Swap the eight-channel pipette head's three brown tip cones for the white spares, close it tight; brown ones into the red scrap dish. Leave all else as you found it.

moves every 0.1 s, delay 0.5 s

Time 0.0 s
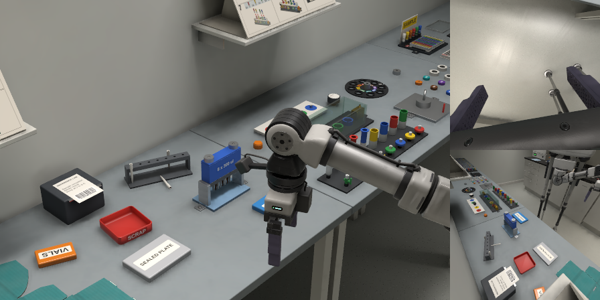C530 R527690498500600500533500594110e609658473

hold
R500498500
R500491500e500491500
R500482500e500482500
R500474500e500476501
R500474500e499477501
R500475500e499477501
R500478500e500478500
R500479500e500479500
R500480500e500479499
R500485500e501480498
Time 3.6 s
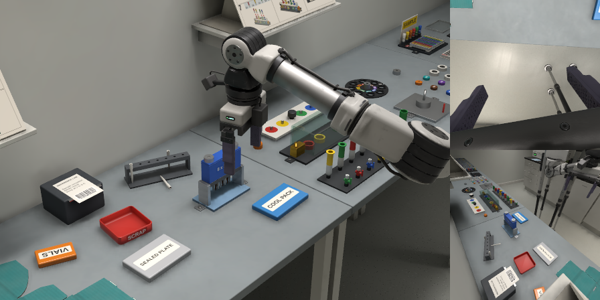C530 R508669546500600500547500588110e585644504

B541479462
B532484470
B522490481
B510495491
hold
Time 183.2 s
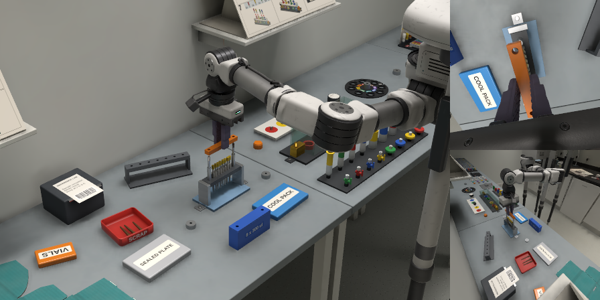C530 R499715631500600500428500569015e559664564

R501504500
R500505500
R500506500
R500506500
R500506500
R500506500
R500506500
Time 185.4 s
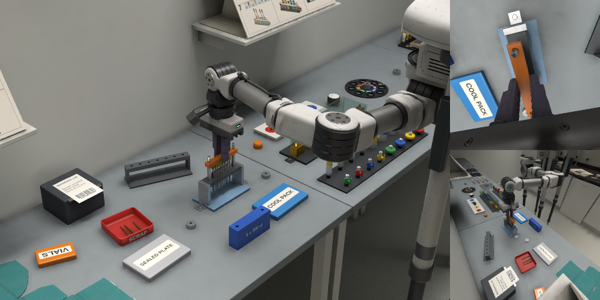C530 R499725631500600500428500569015e559670563

hold
hold
hold
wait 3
R500494500e501492500
R500487499e501491500
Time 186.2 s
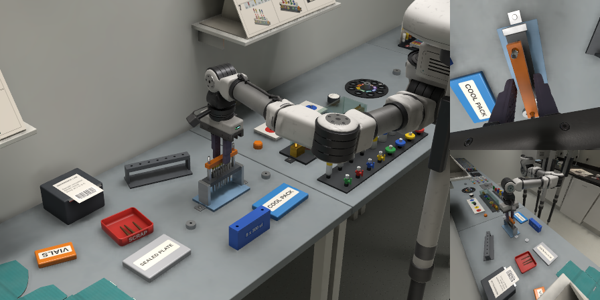C530 R499726631500600500428500569030e559670563

R501479496e503487499
R504475492500500500522
R507476482
R512483470
R515492459
R518498452e535501470
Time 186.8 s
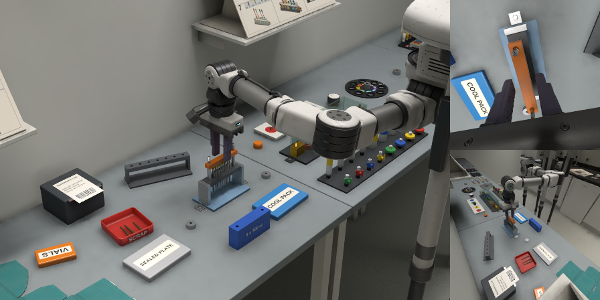C530 R499722631500600500428500569030e559668563

R519500449e538501471
R519502449e539503473
R519509452e538508476
R517516456e533510481
R514526463e529516484
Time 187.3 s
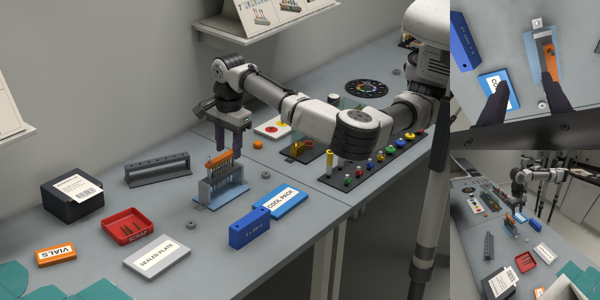C530 R504714617500600500428500569052e567665556

R511532470e523518488
R507535481e514518493
R503533490e507523496
R501525496e502520498
R501517499
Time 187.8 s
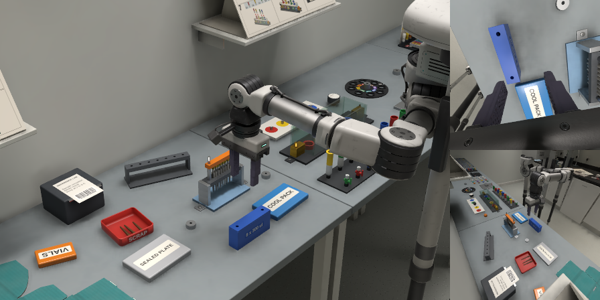C530 R513718593500600500428500569052e586667543

R500508500
hold
hold
R500500500
hold
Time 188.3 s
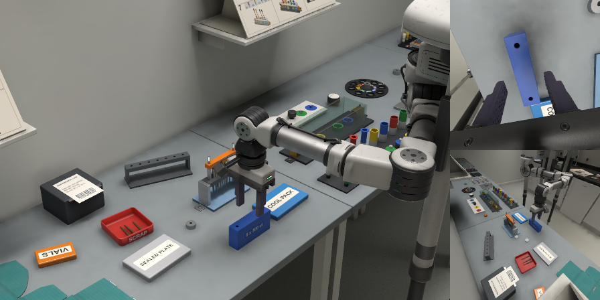C530 R516734586500600500428500569052e593678539

R500503500e499507501
R500506500e499513501
R500510500e501514500
R501514500e501520501
R500514500e500521502
R500515500e501520502
R500512500e500514502
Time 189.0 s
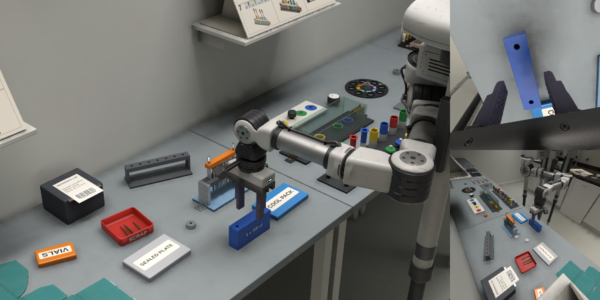C530 R516735586500600500428500569052e593680539

R500507500e500506501
R500504500
hold
hold
R500500500500500500470
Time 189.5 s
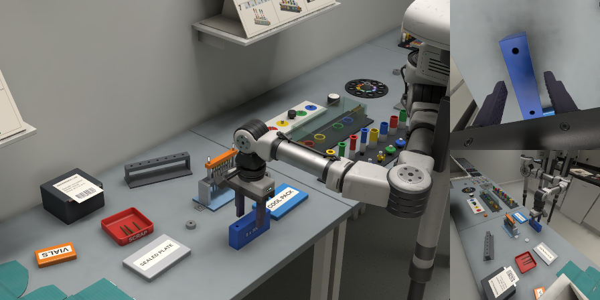C530 R516742586500600500428500569052e594689539

hold
hold
hold
hold
hold
hold
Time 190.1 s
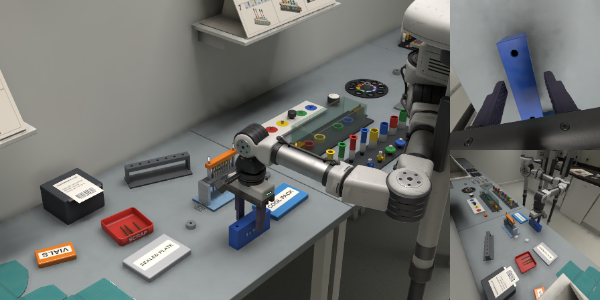C530 R516744586500600500428500569052e594691540

hold
R500493500500500500490
R500485500
R500472500
R500462501
R498454505e492472501
R496451510
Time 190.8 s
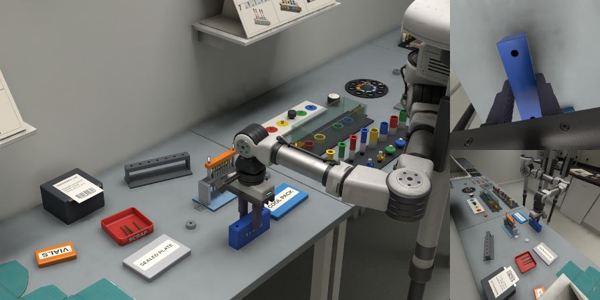C530 R516744586500600500428500569029e594691540

R494450517e486454506
R492454523e482455510
R489460530e479453515
R486469536e475464518
R483481542e469477522
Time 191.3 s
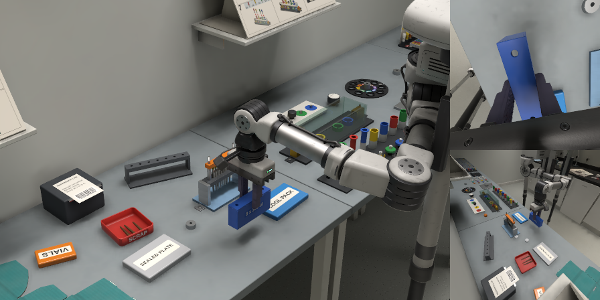C530 R516726587500600500428500569029e592684540

R481489547e465488525
R481495550
R481497549
R483501545
R486504538
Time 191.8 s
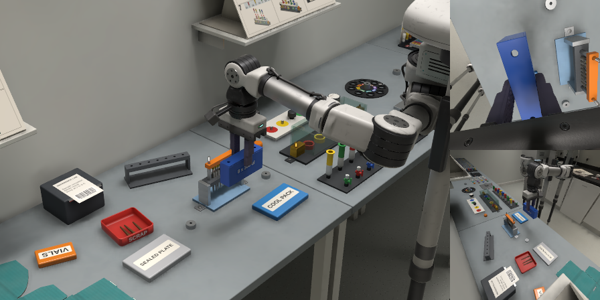C530 R510706601500600500428500569029e582662545

R490506526e484498517
R494505515e491499510
R497503507
hold
R500500500
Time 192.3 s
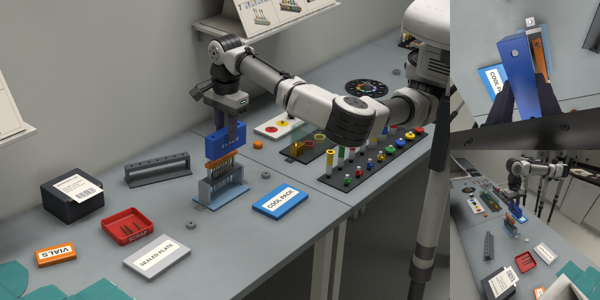C530 R501704625500600500428500569029e564659560

hold
hold
hold
R500503500
R500506500
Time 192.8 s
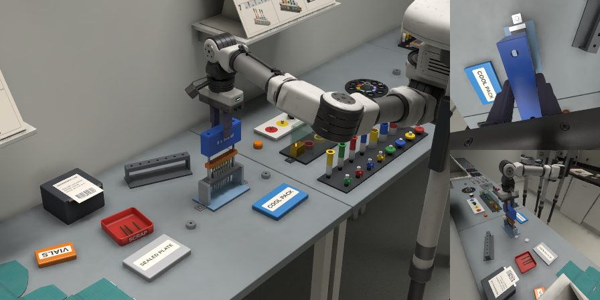C530 R499706631500600500428500569029e559659565

R500514500
R500520500
R500526500
R500526500e500512497
R500522500e500508498
R500514500
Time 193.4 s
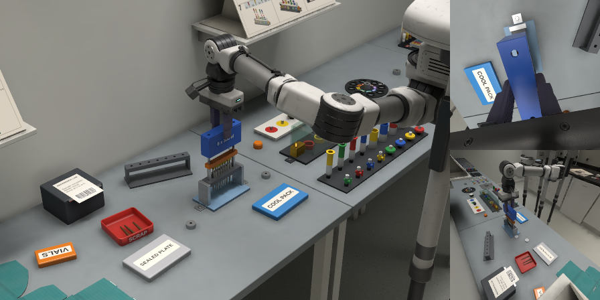C530 R499707631500600500428500569029e559659565

R500507500
hold
hold
hold
R500501500
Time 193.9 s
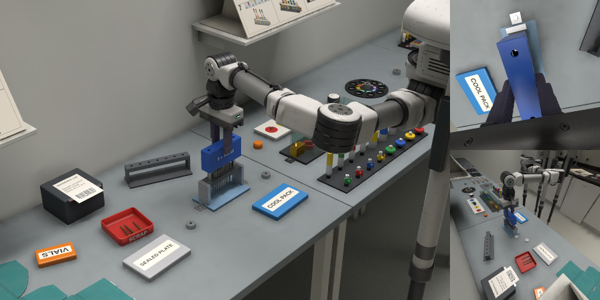C530 R499719631500600500428500569029e559665564

R500502500
R500504500
R500505500
R500505500
R500505500
R500505500
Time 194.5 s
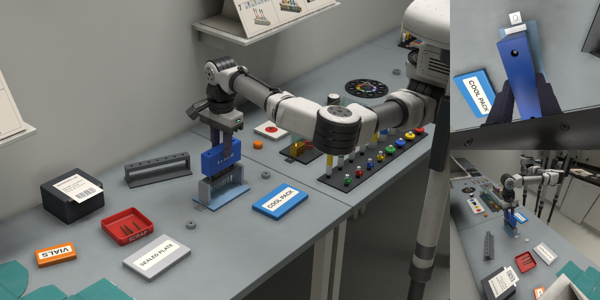C530 R499721631500600500428500569029e559666564

R500506500
R500505500
R500504500
R500503500
R500503500
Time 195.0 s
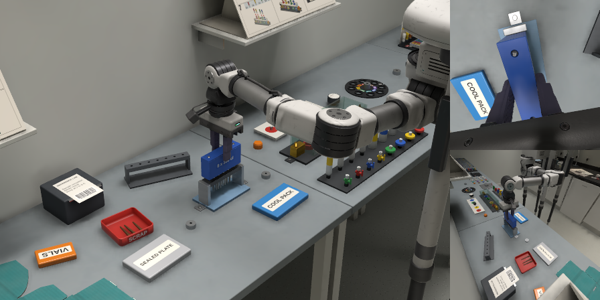C530 R499723631500600500428500569029e559667564

hold
hold
R500501500500500500515
hold
hold
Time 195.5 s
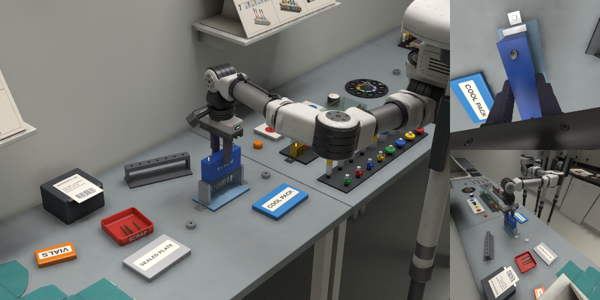C530 R499726631500600500428500569029e559669563

hold
hold
hold
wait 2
R500494500
R501487500
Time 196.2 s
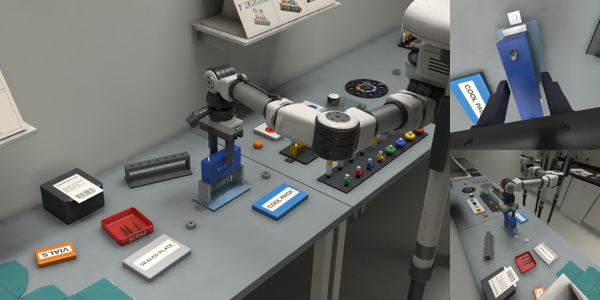C530 R499726631500600500428500569044e559669563

R503477502e501487501
R508473505500499500496e502484501
R518476513e502485501
R528484520500499500500e502489501
R537492527500498500500e501492501
R543499531500497499500e499496502
R542508530500497499500e497499503
R538518527e495503505
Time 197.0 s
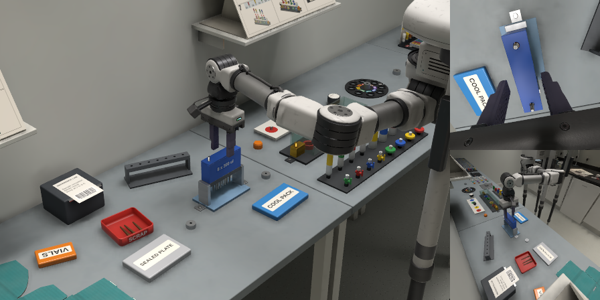C530 R500718632500600500427500569044e559665564

R530530522500498500500e494509504
R524539517500497500500e492516506
R516544512e493519504
R510544508501498499500
R505540503
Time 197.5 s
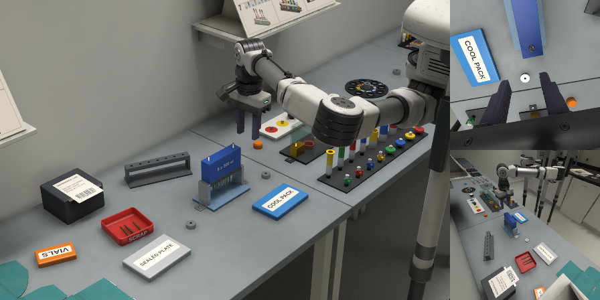C530 R519715645500600500425500566040e559661565

R502535501500498500500
R500527500
R499518500
R500509500
R500503500
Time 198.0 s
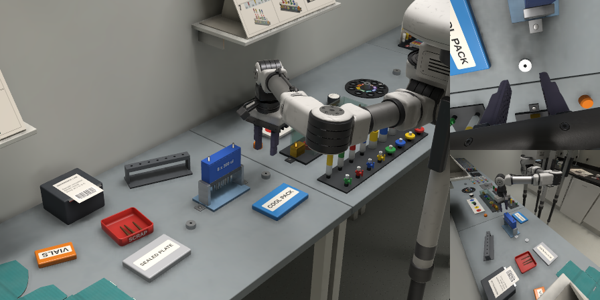C530 R530734653500600500422500563040e556669567

hold
hold
R500503500
R499506500
R499511500e499503501
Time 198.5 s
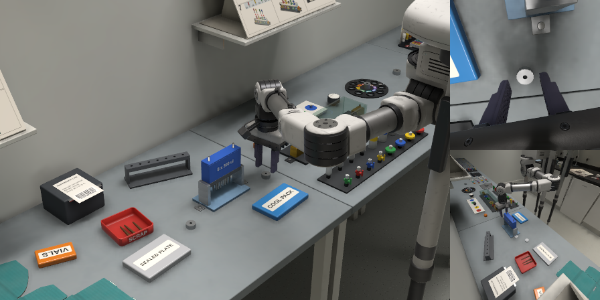C530 R530746653500600500421500562040e555676567

R500514500e498505501
R500513500e499504501
R500509500
hold
R500501500
R500500500500500500475
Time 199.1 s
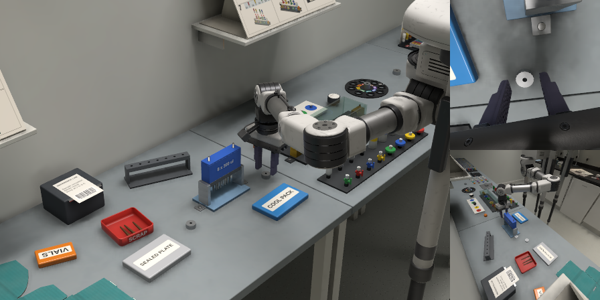C530 R530749653500600500421500562040e555677568

hold
hold
hold
hold
hold
hold
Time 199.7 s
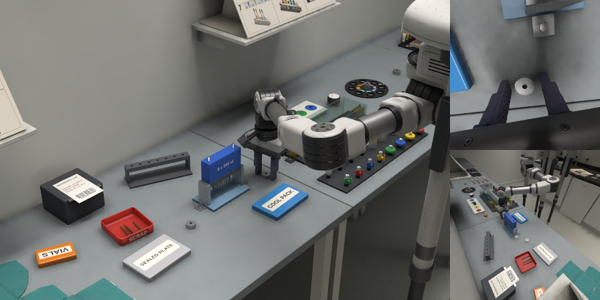C530 R530753653500600500421500562040e554678568

hold
R500494500
R500487500500499500500
R500474500500496500500
R500463500500492500500
R499454499500486500500e503475499
R497450498500482500500e504471499
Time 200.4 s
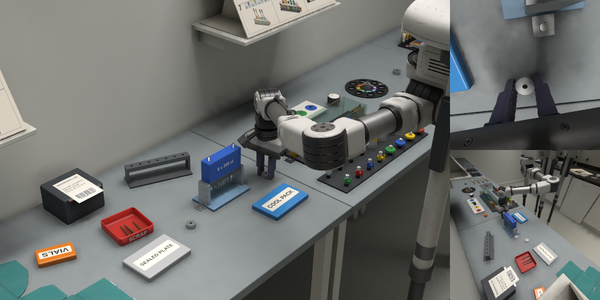C530 R530753653500600500421500562024e554678568

R494448497500479500500e505472498
R491449494500478500500e506473499
R486453491500478499500e507475498
R480458488500478500500
R473469484500479500500
